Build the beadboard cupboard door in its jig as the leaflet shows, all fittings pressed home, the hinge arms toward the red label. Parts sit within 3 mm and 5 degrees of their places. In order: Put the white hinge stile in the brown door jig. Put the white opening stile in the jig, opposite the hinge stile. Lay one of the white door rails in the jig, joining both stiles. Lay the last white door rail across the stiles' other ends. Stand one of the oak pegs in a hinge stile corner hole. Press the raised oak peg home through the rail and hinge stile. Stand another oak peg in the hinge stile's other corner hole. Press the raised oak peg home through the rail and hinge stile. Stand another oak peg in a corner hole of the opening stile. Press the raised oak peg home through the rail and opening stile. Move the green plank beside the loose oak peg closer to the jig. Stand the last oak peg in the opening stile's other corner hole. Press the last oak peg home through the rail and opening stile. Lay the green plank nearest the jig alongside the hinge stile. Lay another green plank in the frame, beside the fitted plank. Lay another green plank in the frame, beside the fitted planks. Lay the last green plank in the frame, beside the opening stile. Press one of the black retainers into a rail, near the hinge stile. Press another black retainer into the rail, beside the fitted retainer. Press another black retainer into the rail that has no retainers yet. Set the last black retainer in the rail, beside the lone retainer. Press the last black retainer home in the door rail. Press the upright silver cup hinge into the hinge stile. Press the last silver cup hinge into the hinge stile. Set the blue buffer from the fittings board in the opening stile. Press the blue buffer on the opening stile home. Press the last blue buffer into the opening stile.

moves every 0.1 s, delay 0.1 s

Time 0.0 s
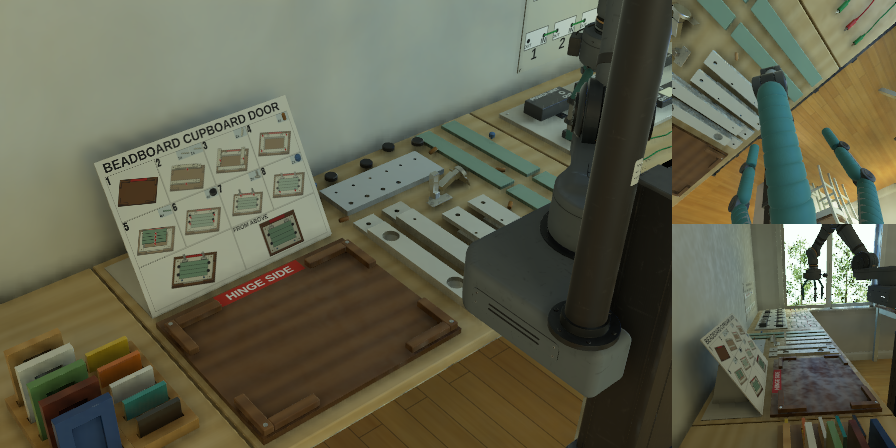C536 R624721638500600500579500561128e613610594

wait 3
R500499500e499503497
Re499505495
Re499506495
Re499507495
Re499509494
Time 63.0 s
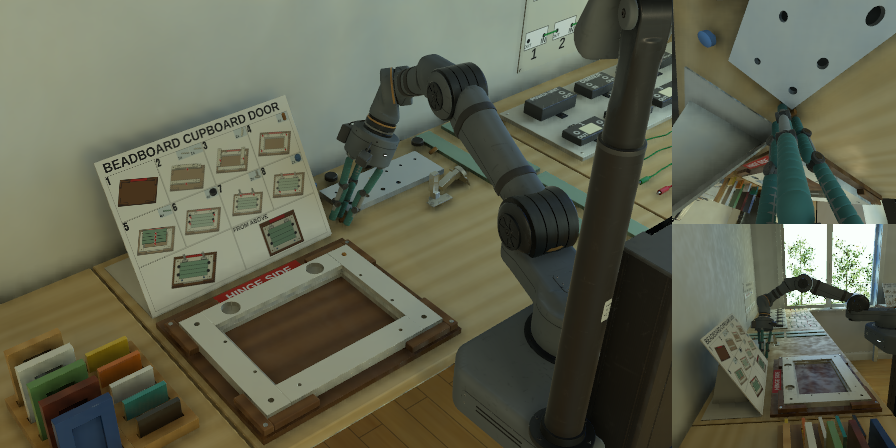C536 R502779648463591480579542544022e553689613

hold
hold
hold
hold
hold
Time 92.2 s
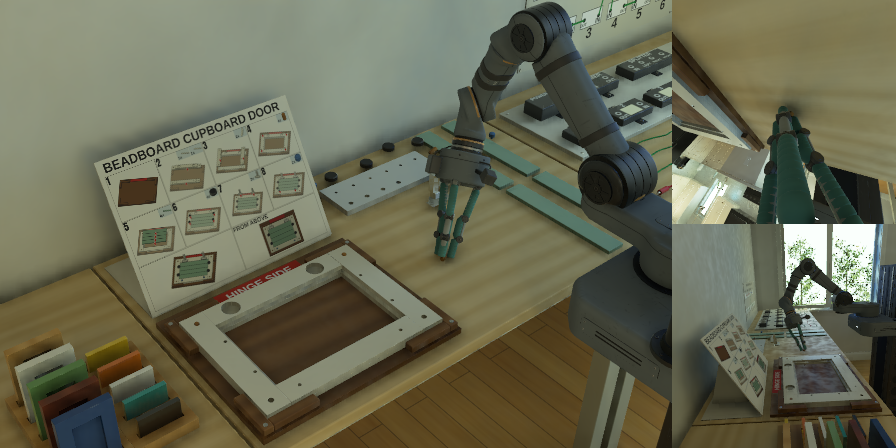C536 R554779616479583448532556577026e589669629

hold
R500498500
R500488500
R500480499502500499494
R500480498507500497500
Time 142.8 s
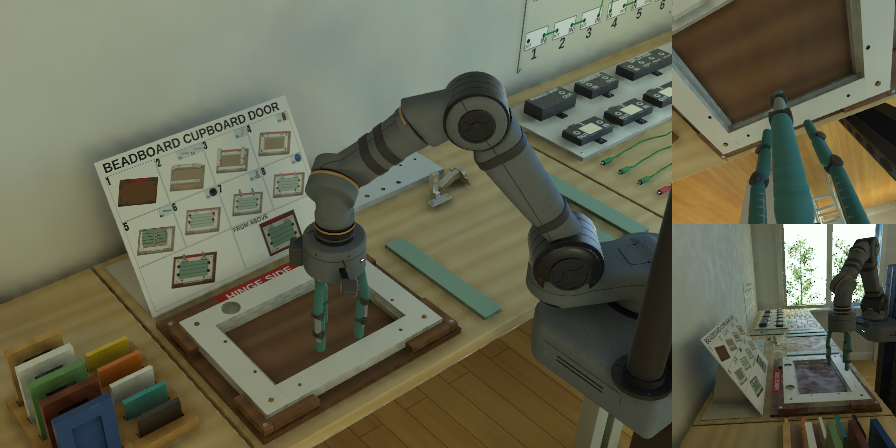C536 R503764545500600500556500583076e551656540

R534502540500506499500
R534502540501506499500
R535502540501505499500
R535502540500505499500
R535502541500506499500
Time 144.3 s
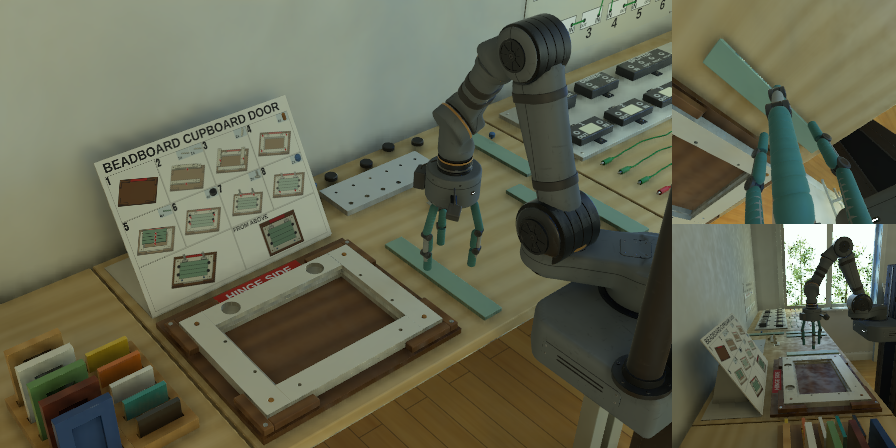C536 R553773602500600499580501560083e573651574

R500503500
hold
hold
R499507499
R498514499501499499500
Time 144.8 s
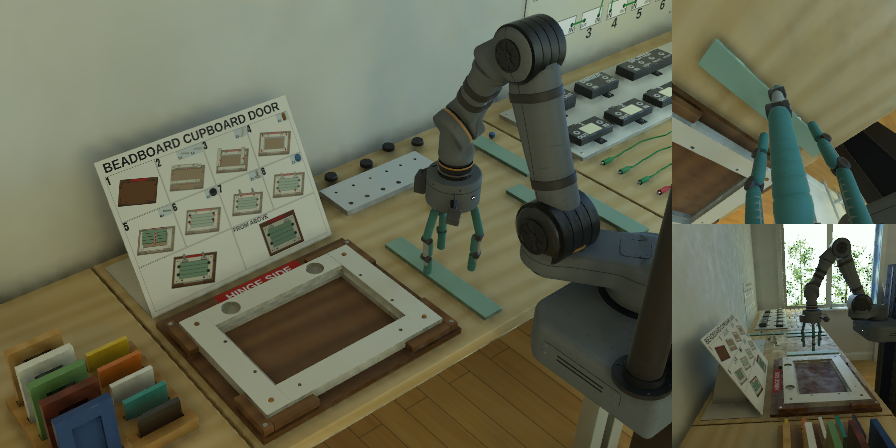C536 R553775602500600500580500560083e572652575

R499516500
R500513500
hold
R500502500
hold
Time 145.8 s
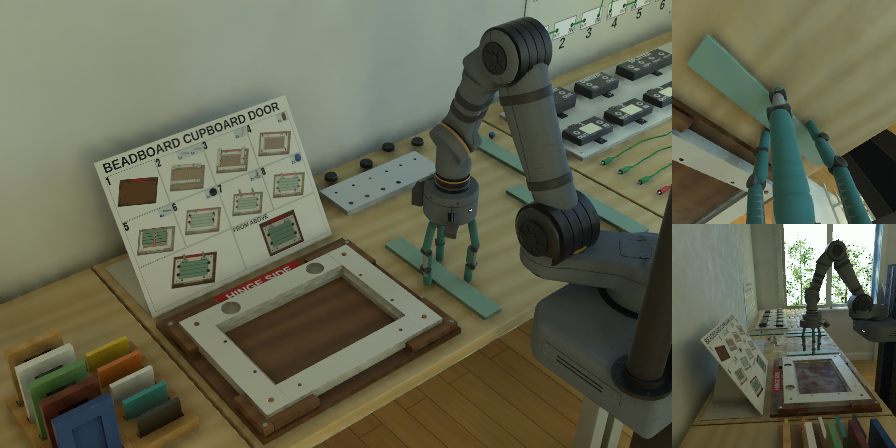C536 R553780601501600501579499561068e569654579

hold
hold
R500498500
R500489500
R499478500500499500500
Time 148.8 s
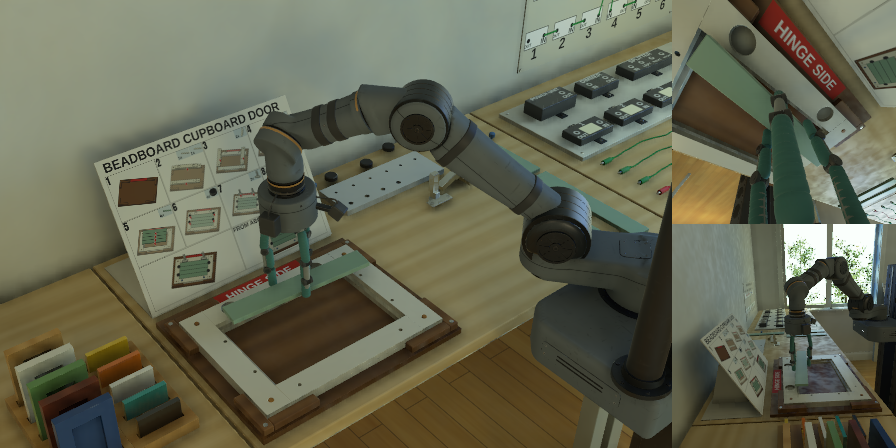C536 R478766576504600501441502580065e531676563

R494515498500495501500
R498510500
hold
hold
hold
R501501500
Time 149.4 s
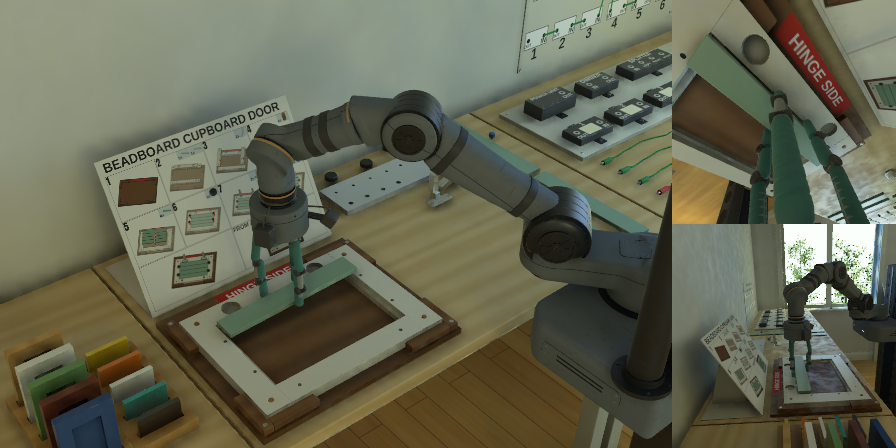C536 R477770576503600502439501579065e529678563

R502502500500501501500
R501503500
R500504501
R498504501
R497502500
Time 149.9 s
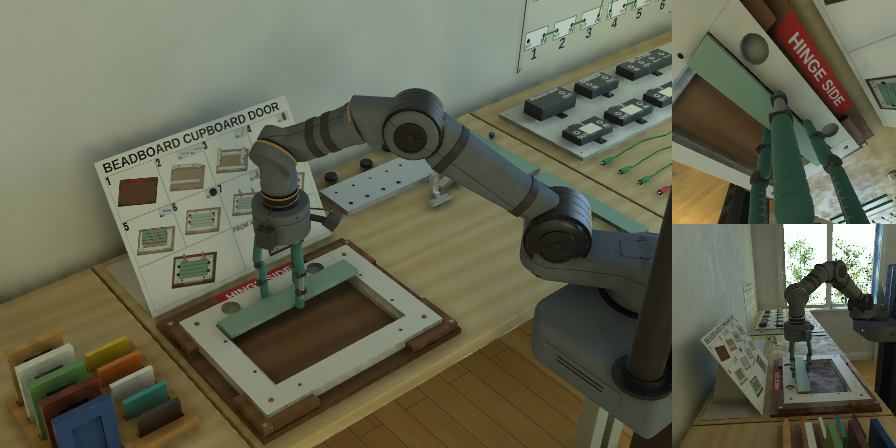C536 R477772576503600502440500580065e529678564

R498501500499500502500
R499502501498500503500
R500502502
R500501502
hold
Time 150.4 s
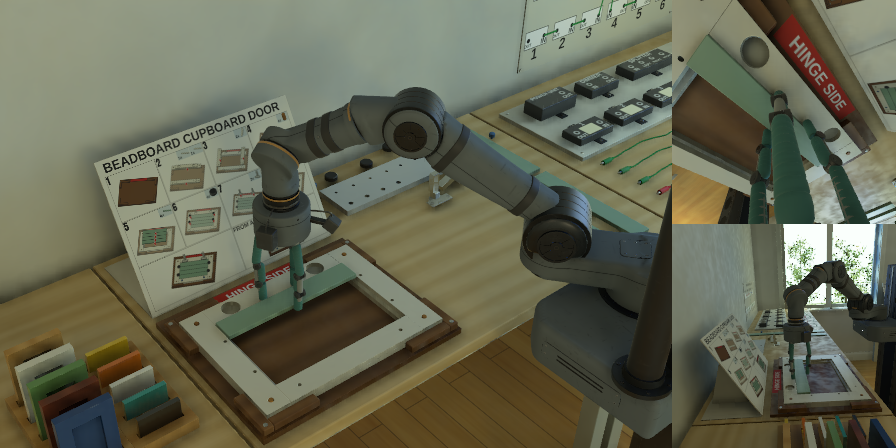C536 R476773577500600499439500579065e530678565

hold
R500500501500501500510
R500500501500501500509
hold
hold
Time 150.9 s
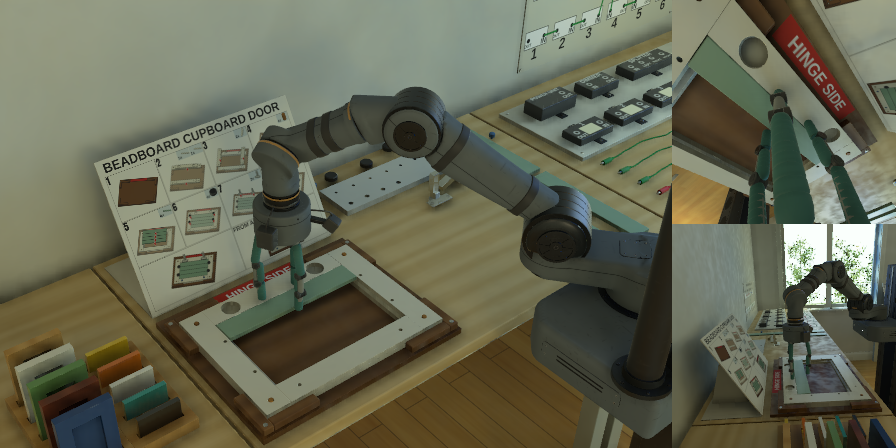C536 R476773577500600499440500580074e530678565

R500495499
R501485499
R508480503500502500509
R519483510500507500500
R531490517500513499500
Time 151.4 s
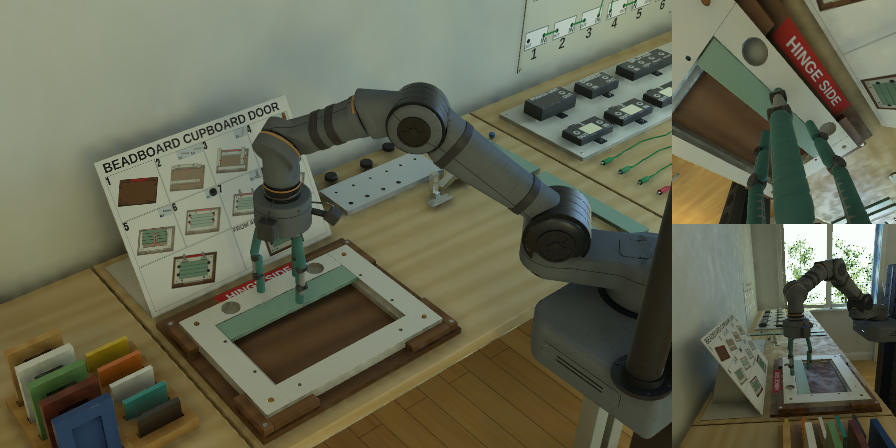C536 R480766579500600500443500582081e534672565

R541495522500516499500
R547498524499517499500e529475508
R549499526499517499500e530478509
R549500525500516499500
R549500527500515499500
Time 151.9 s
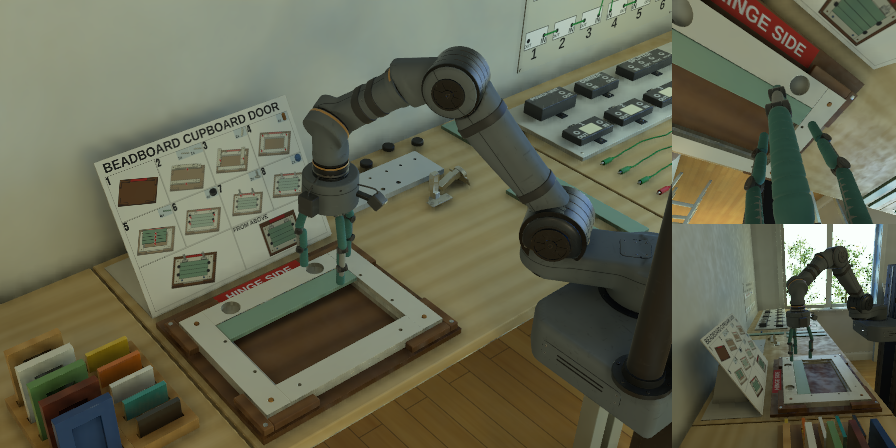C536 R503765590499600499469501595083e550659570

R549500527500514499500
R549500526500514499500
R549500526500513499500
R549500527500513499500
R549501527500513499500
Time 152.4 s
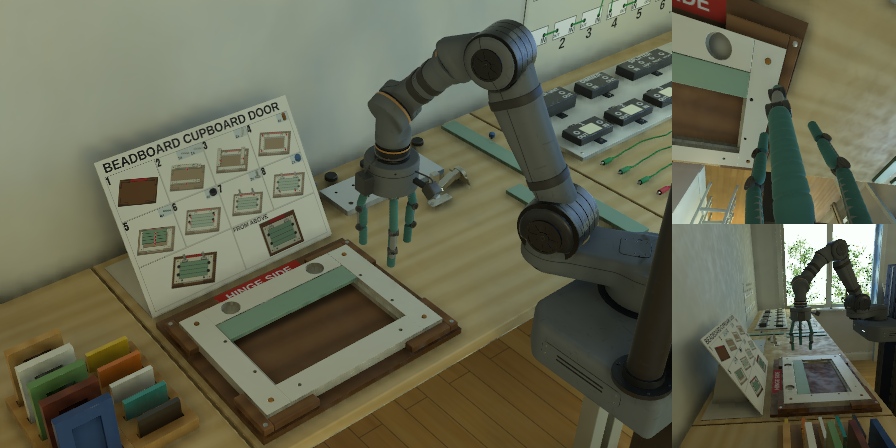C536 R532765605499600499498501600083e567653577

R549501526500513499500
R549501526500513499500
R550501526500513499500
R550501526500513499500
R549501526500513499500
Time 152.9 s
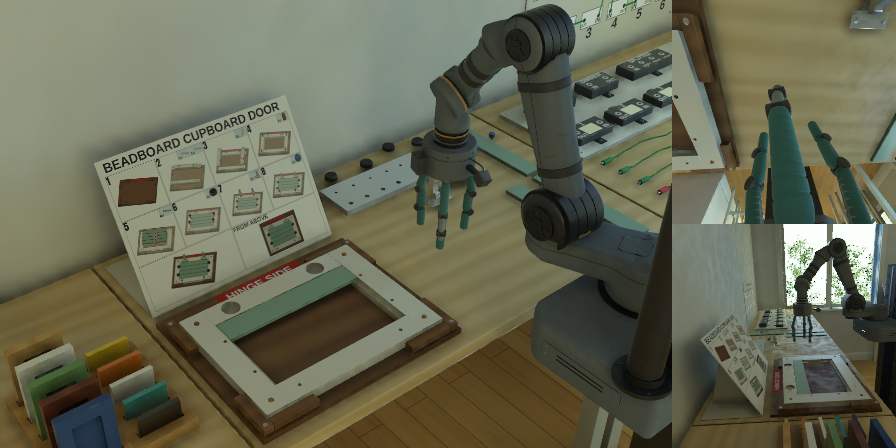C536 R557765618498600499520501598083e582650584

R548502527500513499500
R549502527500513499500
R549502527500513499500
R549502526500514499500
R549502526500515499500
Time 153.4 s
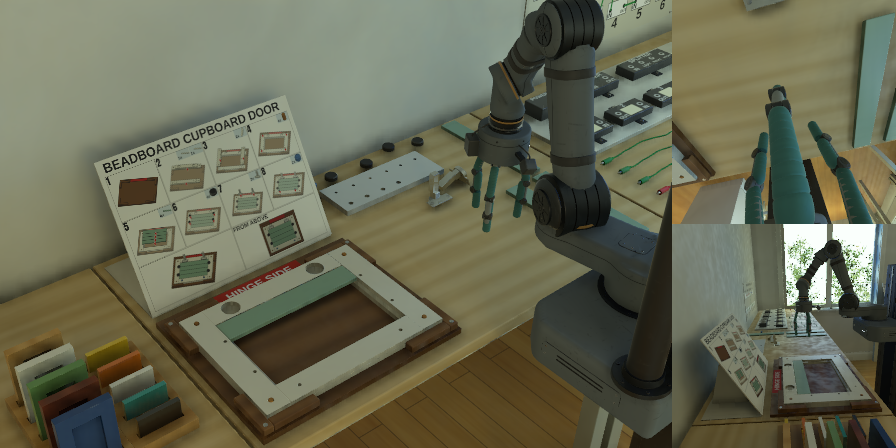C536 R584766632498600499544501590083e595650594

R549502527501515499500
R549503526501515499500
R549503526500517499500
R547504525500517499500
R542505523501517499500e520509519
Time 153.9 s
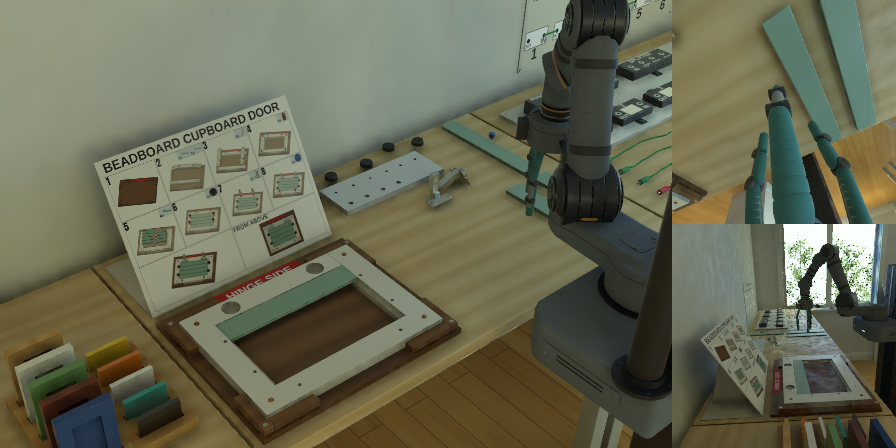C536 R611768646499600499569501572083e610653606

R530509517501513500500e514509516
R514515508501507500500
R504514502
R500507500
hold
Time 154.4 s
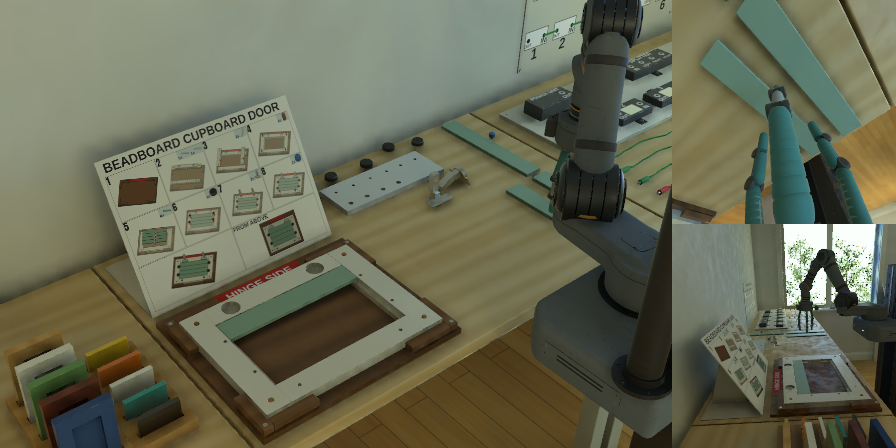C536 R622774652499600500580501560083e615656613

hold
hold
R499507500500500499500
R498514499499500498500
R498515499
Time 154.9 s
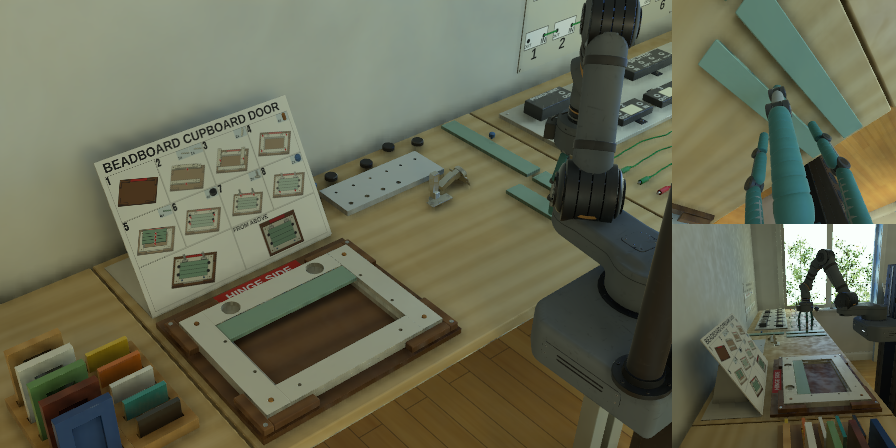C536 R622776651500600500580500560083e614658615

R499512500
R500507500
hold
R500500500
R500500500500500500470
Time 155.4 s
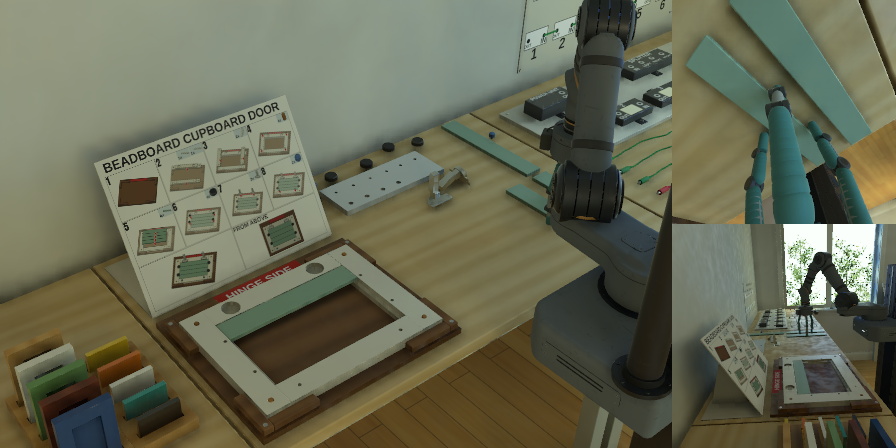C536 R621780651501600499580500561083e614659617

hold
hold
hold
hold
hold
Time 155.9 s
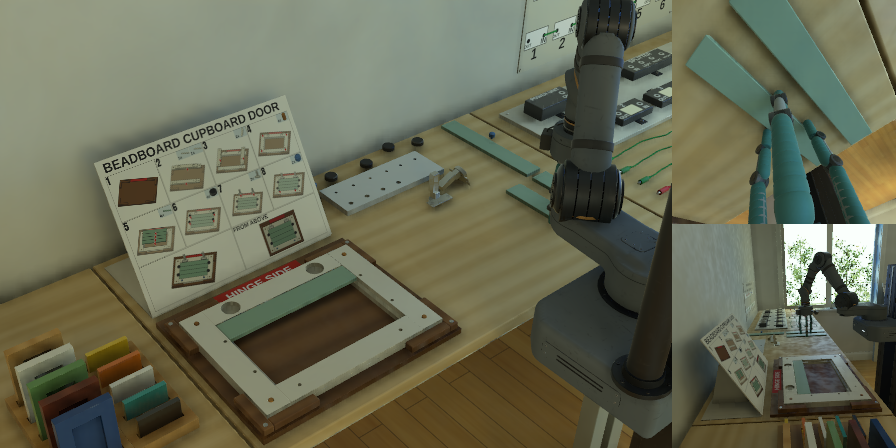C536 R621780651501600499580500561065e614659617

hold
hold
R500498500
R500487500
R499476499
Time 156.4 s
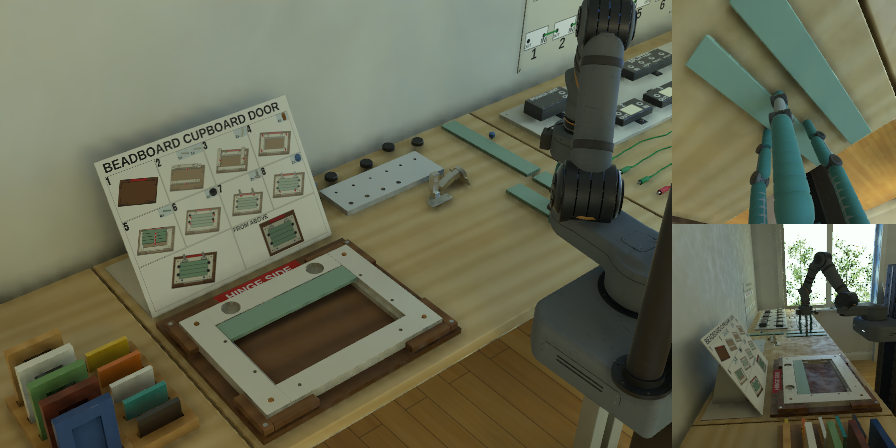C536 R621778651501600499580500561065e614658615

R491473493500504500500
R481477487500509500500
R469485479500514500500
R461493473500517500500
R456496470500517500500
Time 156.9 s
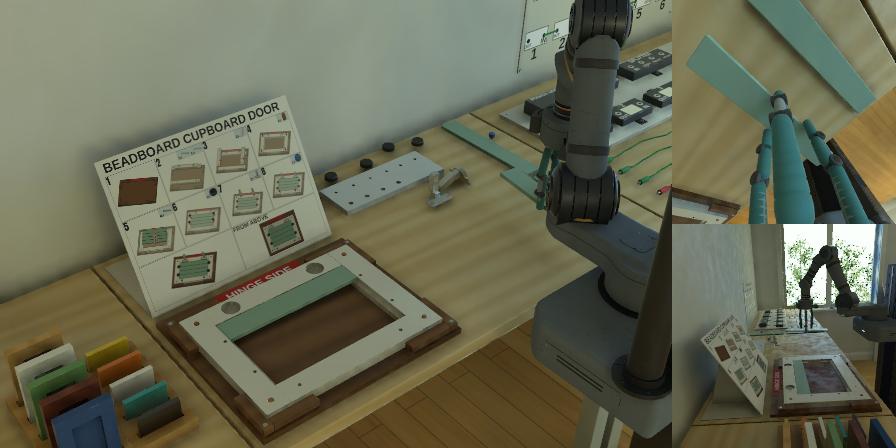C536 R606767641501600500591499541065e604652602

R455497469500516500500
R455497469500515500500
R455498469500515500500
R454498469500514500500
R454498469500514501500
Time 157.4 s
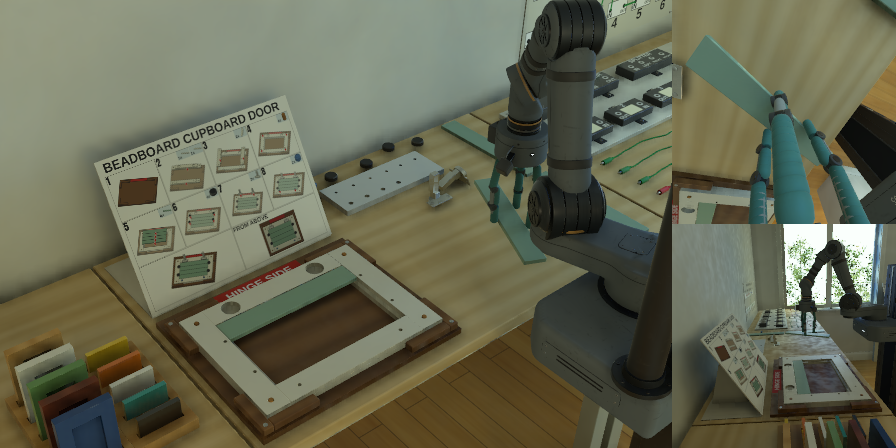C536 R581766625502600501599498514065e590649586

R454498468500514501500
R455498469500513501500
R455498469500513501500
R454499469500513501500
R454499469500512501500
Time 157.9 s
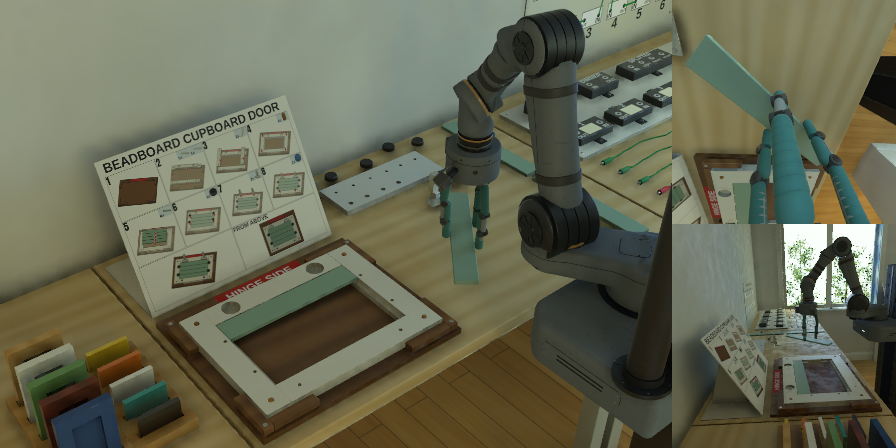C536 R559765610502600501600498490065e577650573

R454499469500512501500
R454499469500513501500
R454499468500513500500
R454499468500513500500
R455499469500513501500
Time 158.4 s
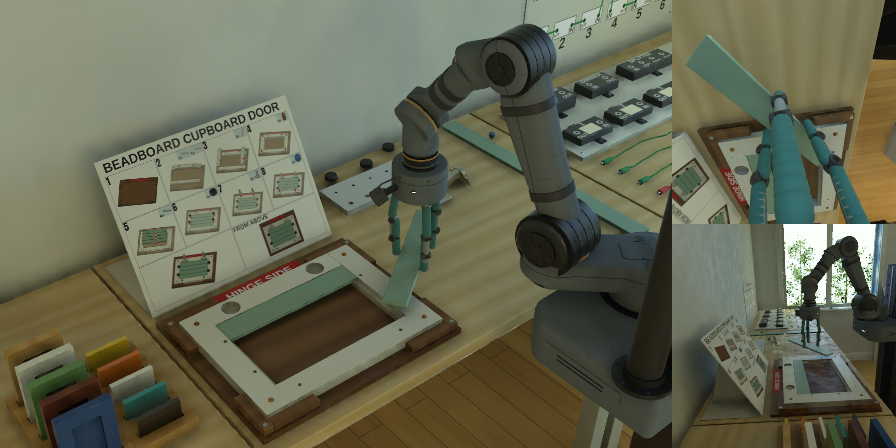C536 R533765593503600501594497467065e564652563

R455499469501514501500
R455500469501514501500
R454500469500514501500
R454500470500515502500
R455501470501516502500
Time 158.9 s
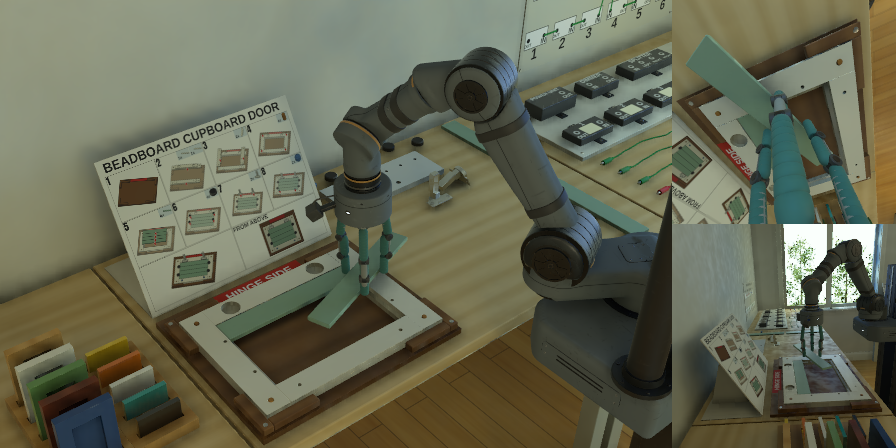C536 R505765575503600501580498440065e550659555

R456501470501517501500
R458502471501517501500
R463504475500516501500
R477510485500510501500
R490514495500504502500
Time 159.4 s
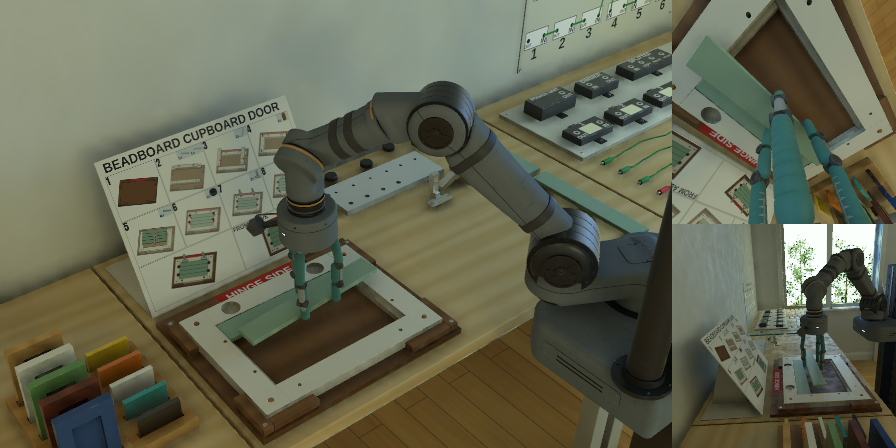C536 R488767563505600502562499422065e536669548

R498510500
hold
R500500500500500500500
R500500500
hold
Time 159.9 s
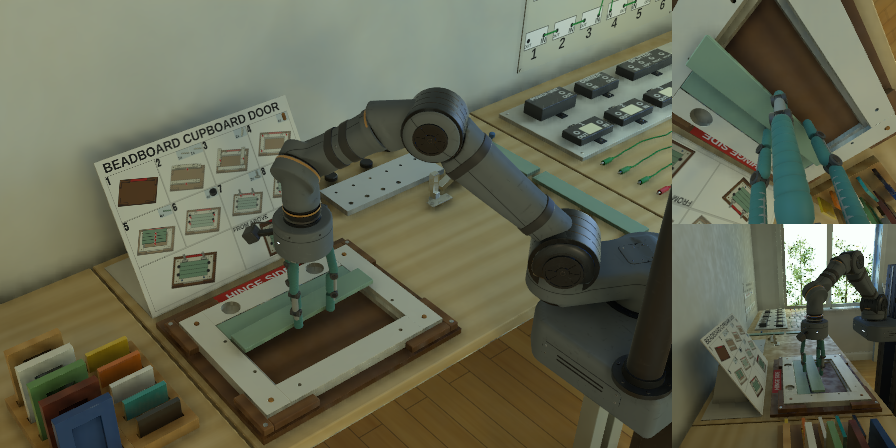C536 R487770563503600502561499421065e536670548

R501500501499500501500
R500502501
R500504501
R500505501
R499503500
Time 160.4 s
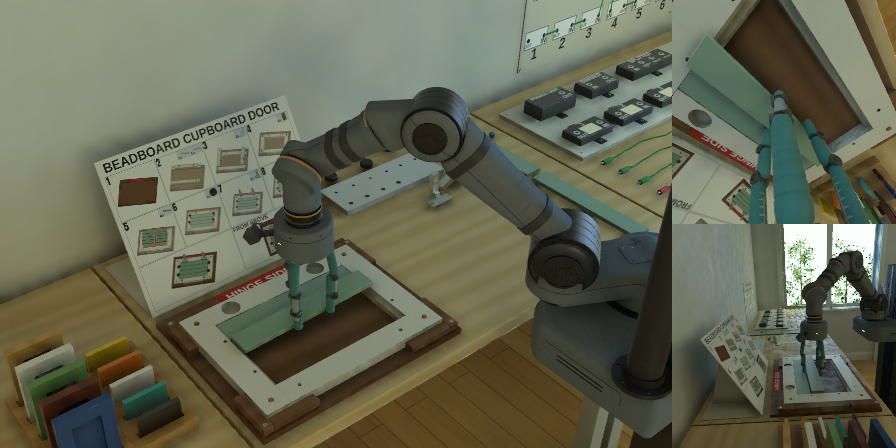C536 R487772563502600501561499421065e536670549

R497501500
R498502500499500502500
R499504501498500503500
hold
hold
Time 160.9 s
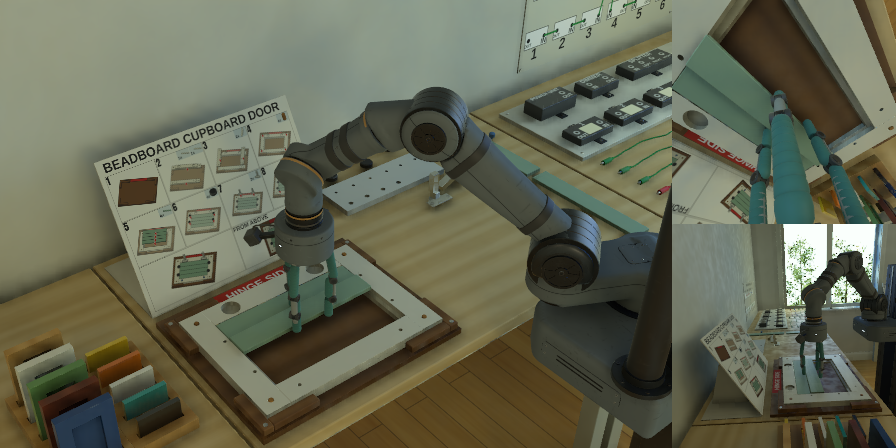C536 R486773563499600499561500421065e536670550

R499501501
hold
hold
R500501501500500500510
R500501501500500500509
hold
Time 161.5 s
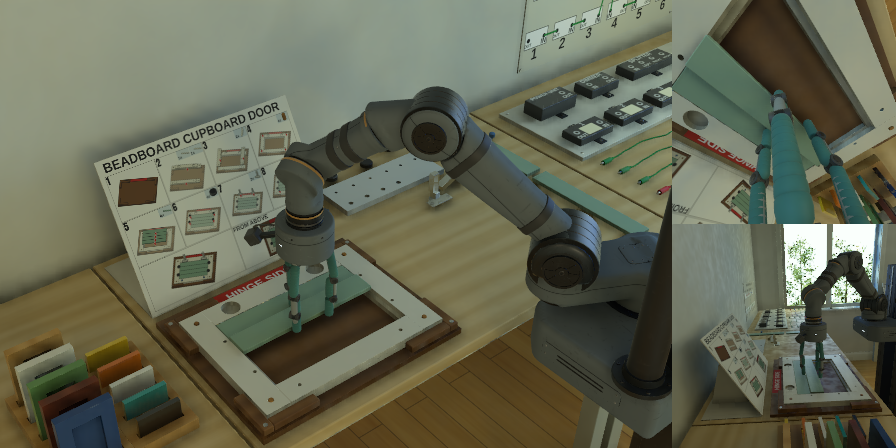C536 R486773564499600499561500421072e536670550

hold
R500494499
R500485499
R505481503500503500509
R515484510500507499500
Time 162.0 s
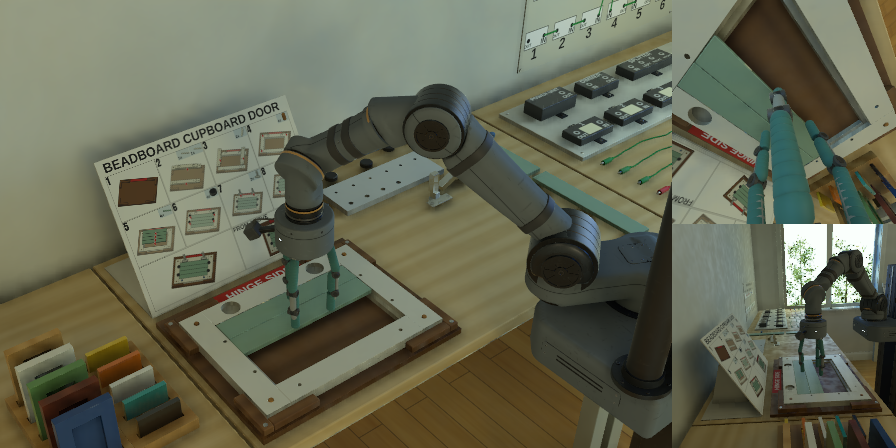C536 R487768564499600499560500420074e538668550

R526489519500511499500
R536495525500515499500
R542498529500516500500
R544499529500515500500
R544499530500514499500e524490509
